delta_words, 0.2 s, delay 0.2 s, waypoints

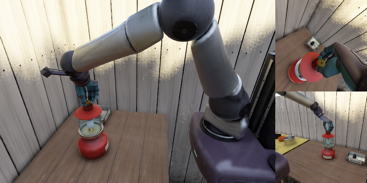R -216 364 603, 0 100 1, -6 -1 100, 21, tips 14 31 124, 21 65 125, 4 68 126, -13 61 122, -27 62 110. Base. Camera 1457, 0 46 89, 100 -1 0

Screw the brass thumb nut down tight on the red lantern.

R right 0 cw 10 tipright 1 close 21t508531486i499481493m501486496r500500500l500501500 B499500500
